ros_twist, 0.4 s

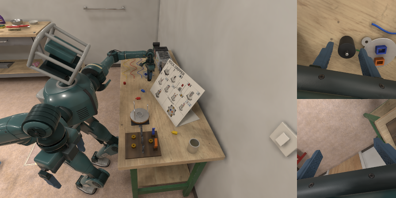R 317 -361 333, 0 0 -100, 0 100 0, 110. L 293 627 48, -1 0 -100, -57 82 0, 54. Base. Camera 606 -522 820, -20 73 -66, 96 29 3

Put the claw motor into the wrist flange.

right_twist: {linear: {x: 0.000, y: 0.000, z: 0.000}, angular: {x: 0.00, y: 0.00, z: 0.00}}
right_gripper: {position: 0.110}
left_twist: {linear: {x: -0.001, y: 0.000, z: -0.022}, angular: {x: 0.00, y: 0.00, z: 0.00}}
left_gripper: {position: 0.054}
cmd_vel: {linear: {x: 0.000, y: 0.000}, angular: {z: 0.000}}
